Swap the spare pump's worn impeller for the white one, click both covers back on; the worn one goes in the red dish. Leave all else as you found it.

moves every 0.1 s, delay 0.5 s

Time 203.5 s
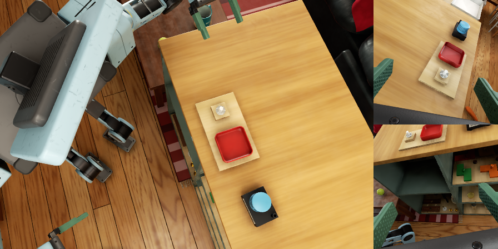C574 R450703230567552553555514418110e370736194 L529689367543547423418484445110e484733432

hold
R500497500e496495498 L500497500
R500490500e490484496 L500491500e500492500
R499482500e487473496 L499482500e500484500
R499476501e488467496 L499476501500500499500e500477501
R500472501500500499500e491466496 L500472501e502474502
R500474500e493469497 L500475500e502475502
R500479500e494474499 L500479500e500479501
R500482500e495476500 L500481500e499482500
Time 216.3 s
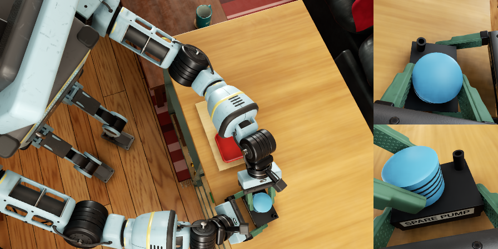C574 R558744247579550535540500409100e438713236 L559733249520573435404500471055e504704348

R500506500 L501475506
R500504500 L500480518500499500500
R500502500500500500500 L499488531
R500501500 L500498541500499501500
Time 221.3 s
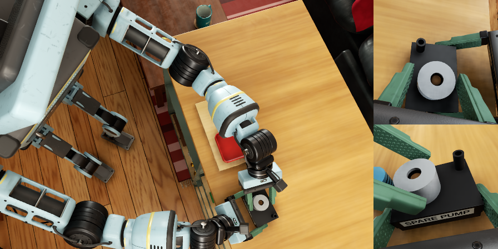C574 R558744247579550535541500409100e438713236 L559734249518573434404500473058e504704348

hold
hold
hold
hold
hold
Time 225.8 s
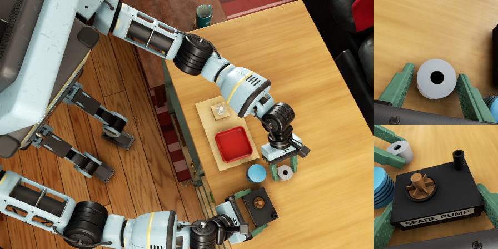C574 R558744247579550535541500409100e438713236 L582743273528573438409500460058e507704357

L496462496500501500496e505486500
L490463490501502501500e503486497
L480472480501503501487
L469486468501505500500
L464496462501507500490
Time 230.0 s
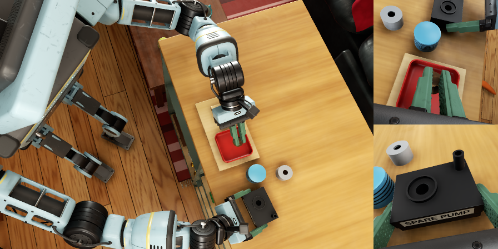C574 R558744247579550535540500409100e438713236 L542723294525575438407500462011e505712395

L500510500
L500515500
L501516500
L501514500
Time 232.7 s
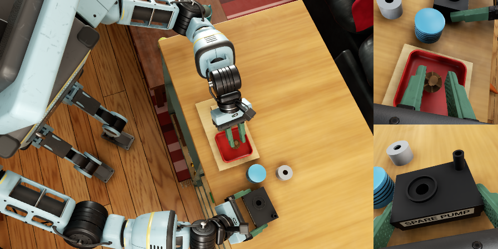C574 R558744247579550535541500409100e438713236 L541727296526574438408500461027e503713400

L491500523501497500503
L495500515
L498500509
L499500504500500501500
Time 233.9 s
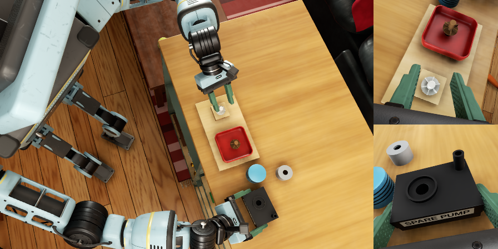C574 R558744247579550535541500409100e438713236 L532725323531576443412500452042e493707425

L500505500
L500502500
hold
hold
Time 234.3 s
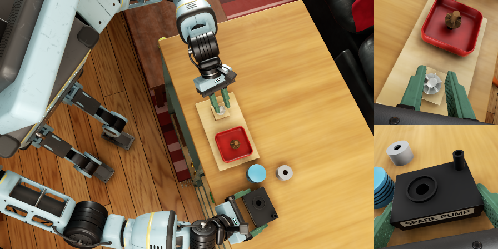C574 R558744247579550535541500409100e438713236 L532733323531576443412500452027e492709426

L500499500500500500473
hold
L500500500
hold
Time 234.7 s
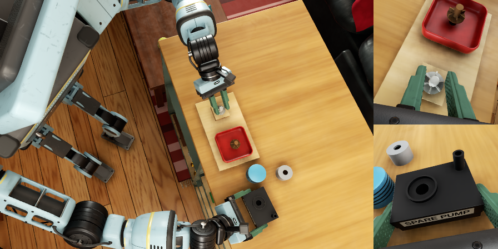C574 R558744247579550535541500409100e438713236 L532735323531576443412500452027e491710426

hold
hold
L500495500
L500488500
L500480500
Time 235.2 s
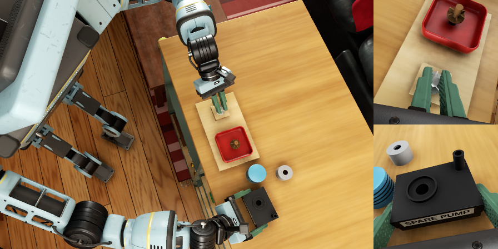C574 R558744247579550535541500409100e438713236 L532735323531576443412500452011e491710426

L500475500
L501472496
L503474489
L509483475500502500500
L515492461500504500500
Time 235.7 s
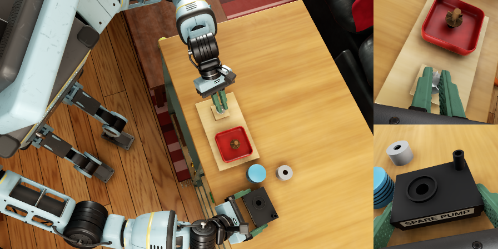C574 R558744247579550535541500409100e438713236 L531730323531576443412500452011e492708426

L518497452500505500500
L519499449500505500500
L519500448499504500500
L519500448499504500500
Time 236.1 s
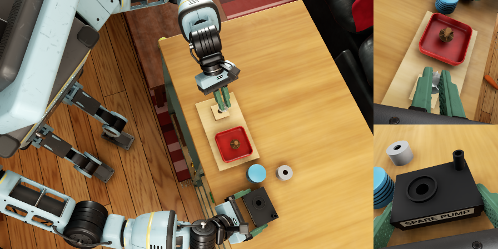C574 R558744247579550535540500409100e438713236 L533720318531576443412500453011e498708418

L519500448500505499500
L520500447500505499500
L519501448499504500500
L519501449499504500500
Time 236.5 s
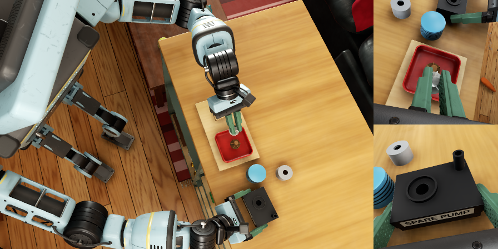C574 R558744247579550535541500409100e438713236 L541719296526576441409499459011e506710395

L519501450499504500500
L518502452499504500500
L514509461500503499500
L510517473500502499500
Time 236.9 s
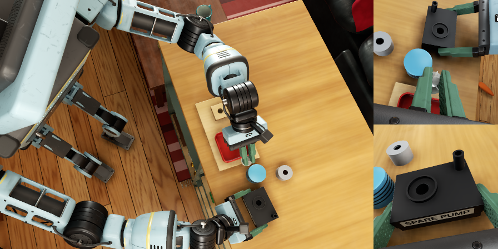C574 R558744247579550535541500409100e438713236 L550719273522576439406500466011e509707372

L506518486
L503515495
L501508499
hold
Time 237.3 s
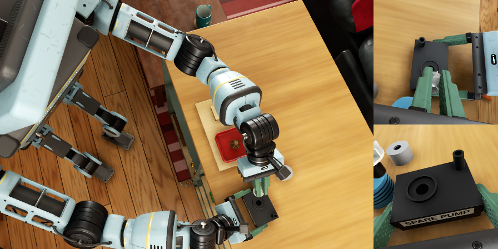C574 R558744247579550535541500409100e438713236 L557720253518576438404500472011e507698350

hold
hold
L501503501
L501505501
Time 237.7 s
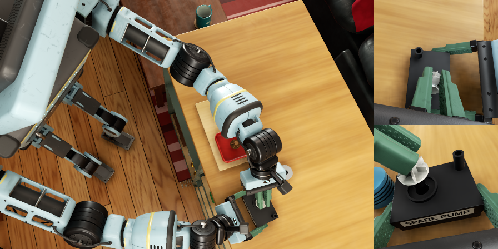C574 R558744247579550535541500409100e438713236 L559726249518576438404500473011e505699346

L501506501
L500505501
L500505500
L500506500
L500506500
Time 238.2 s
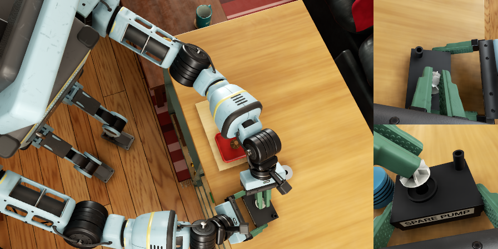C574 R558744247579550535541500409100e438713236 L559727249518576437404500473011e505699346

L500506500
L500506500
L500507500
L500507500
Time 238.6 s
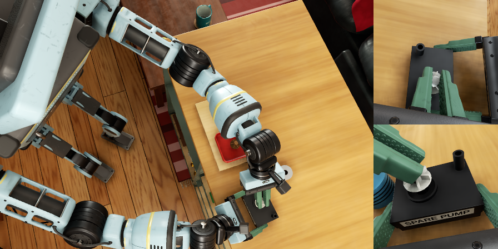C574 R558744247579550535541500409100e438713236 L559730249518576437404500473011e505700346

L500505500
hold
L500502500
hold
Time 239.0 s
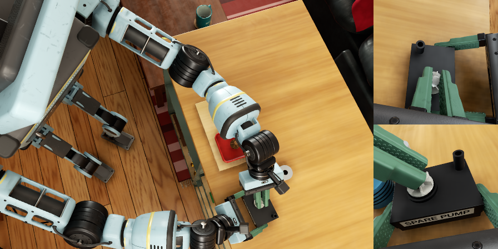C574 R558744247579550535541500409100e438713236 L559732249518576437404500473011e504701346

hold
L500500500
hold
hold
hold
L500500500500500500516
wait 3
L500498500
L500494500
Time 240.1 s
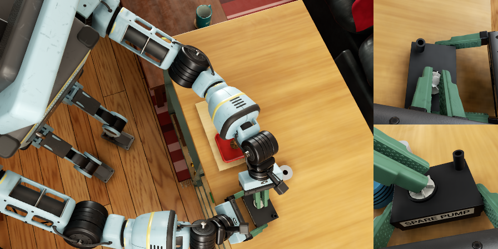C574 R558744247579550535541500409100e438713236 L559733249518576437404500473011e504702346

L502488502500500500505
L508481508499499500500
L516480517499497500511
L526488527499495500500
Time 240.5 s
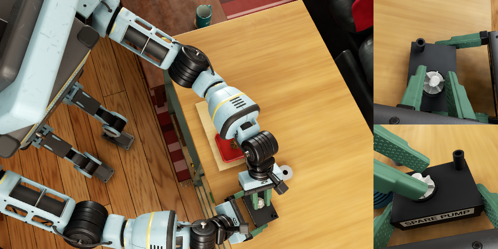C574 R558744247579550535541500409100e438713236 L559733249518576437404500473027e504701346

L534496535498494500510
L536500537498494499500
L533502534499494499505
L526508526499495499500
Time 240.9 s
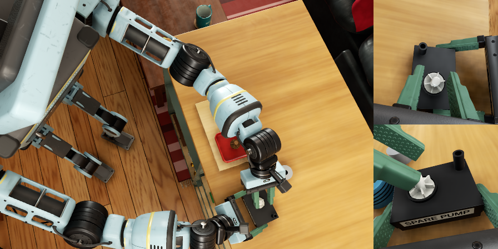C574 R558744247579550535541500409100e438713236 L561727252519575437404500471039e506699348

L518513517499497500500
L508514509
L503509503
hold
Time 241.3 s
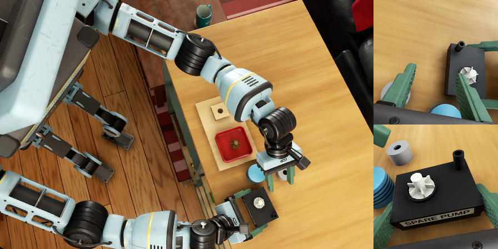C574 R558744247579550535541500409100e438713236 L575725266525574437407500463057e509698356

hold
hold
L499506499
L499512499
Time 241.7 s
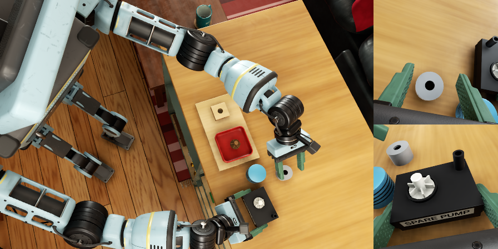C574 R558744247579550535541500409100e438713236 L582730273527573438408499460058e509699358

L500518500
L500521500
L500521500
L500517500
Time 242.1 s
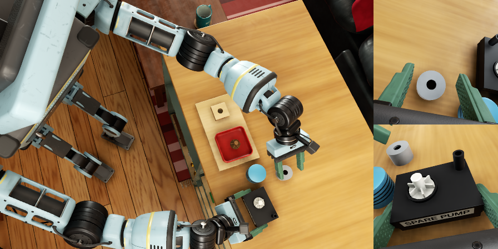C574 R558744247579550535541500409100e438713236 L582730273527573438408500460058e509699358

L500513500
L500508500
L500504500
hold
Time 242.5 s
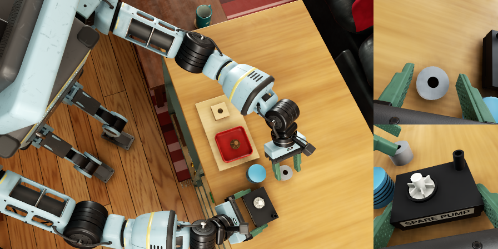C574 R558744247579550535541500409100e438713236 L582738273527573438408500460058e508702357

hold
hold
L500499500500499500474
hold
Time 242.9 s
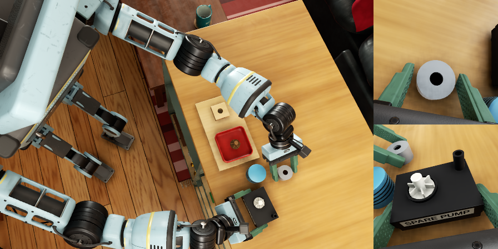C574 R558744247579550535541500409100e438713236 L582743273527573438408500460058e507704356

L500500500500500500500
hold
L500501500
hold
hold
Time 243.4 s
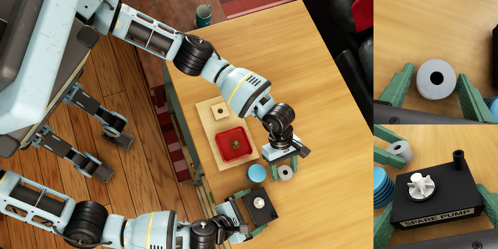C574 R558744247579550535541500409100e438713236 L582743273528573438409500459046e507704357

L500495500
L500487500
L500473500
L499464499
L493462494500501500500
L486466486500503500500
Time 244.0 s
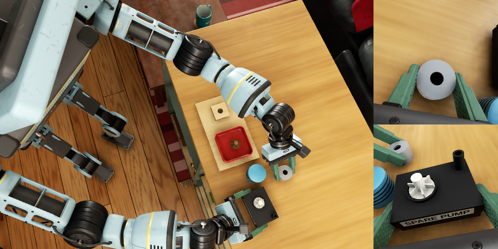C574 R558744247579550535541500409100e438713236 L582743273527573438409500459045e507704357

L476479475500505500500
L467491465500506500500e494504485
L464499463500506500500
L466501465500506500500
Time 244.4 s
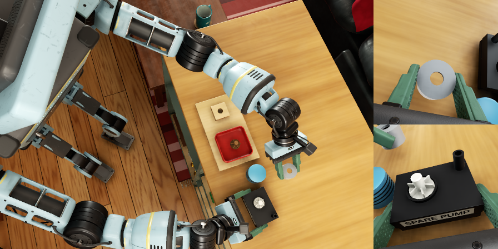C574 R558744247579550535541500409100e438713236 L581729272527573438408500460045e509699358

L473505472500505500500
L480511480500504500500
L490513490
L496511496499501500500
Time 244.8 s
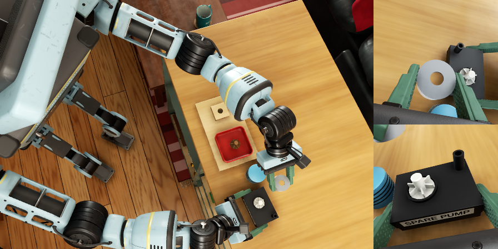C574 R558744247579550535541500409100e438713236 L568723258522573436406500467045e508699353

hold
hold
hold
hold
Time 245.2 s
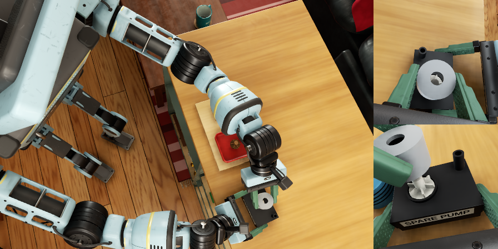C574 R558744247579550535541500409100e438713236 L559727249519573435404500473045e505701348

L501505500
L501509501
L500510501
L500509500
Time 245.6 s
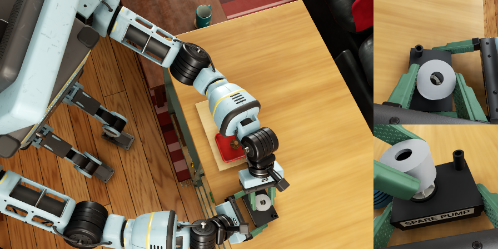C574 R558744247579550535541500409100e438713236 L558728249518573434404500473045e505702348

L500508500
L500506500
L500505500
L500504500
hold
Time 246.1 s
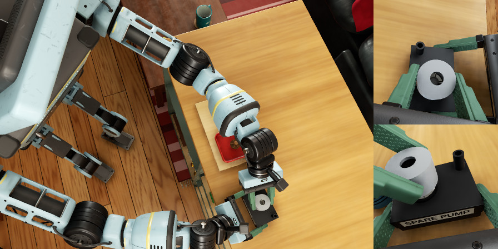C574 R558744247579550535541500409100e438713236 L559732249518573434404500473045e505703348

hold
L500504501501500500500
L500507501
L500510501502500501500
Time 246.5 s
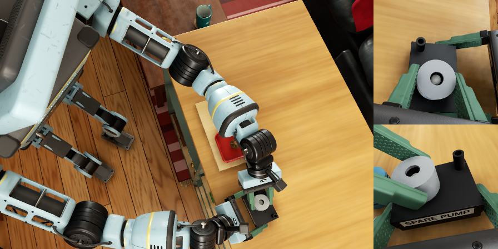C574 R558744247579550535541500409100e438713236 L559734249518573434404500473045e504704348

L500513501
L500515501
L500517501503500501500
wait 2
L500514501502499501500
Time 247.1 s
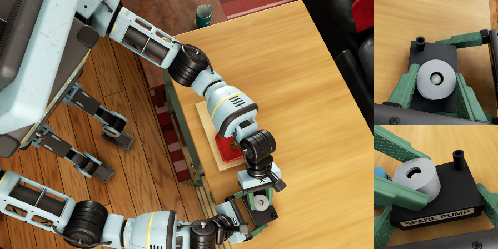C574 R558744247579550535540500409100e438713236 L559734249518573434404500473045e504704348

L500511501
L500507501501500501500
L500503500
L500500500
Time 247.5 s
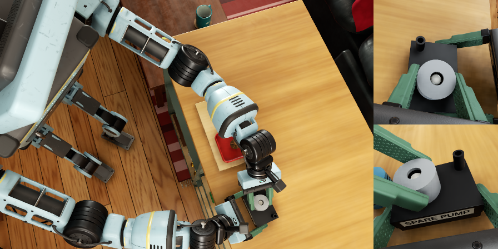C574 R558744247579550535540500408100e438713236 L559735249518573434404500473045e504704348

L500498500500500500500
hold
hold
L500498500500500500513
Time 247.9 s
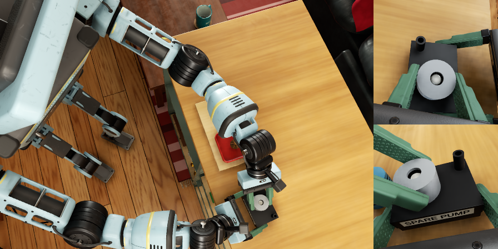C574 R558744247579550535540500408100e438713236 L559735249518573434404500473045e504704348

hold
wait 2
L500499500
L500494500
L500486501
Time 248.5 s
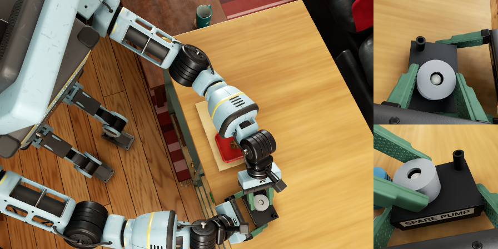C574 R558744247579550535541500409100e438713236 L559734249519573434404500473057e504704348

L500477508500499500503
L500472517500498500506
L500480532500497500500
L499493544500496500500
L499504543500496500500e502518541
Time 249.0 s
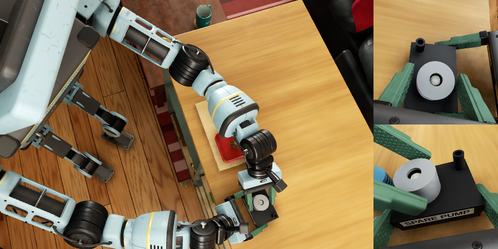C574 R558744247579550535541500409100e438713236 L559732249518573434404500473058e505703348

L499508532500497500500
L500510517
L500510507500500501503
L500507502
